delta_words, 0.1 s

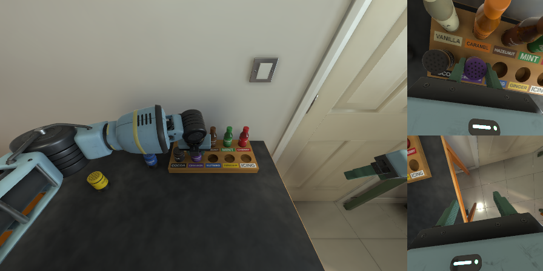R 427 312 193, -1 94 34, 100 1 0, 79. L -32 432 374, -1 94 34, 100 1 0, 43. Base. Head 0 42. Camera 1352, 0 67 74, 100 0 0

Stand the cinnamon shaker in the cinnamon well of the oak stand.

R tipaway 0 L right 0 open 15 B500500500
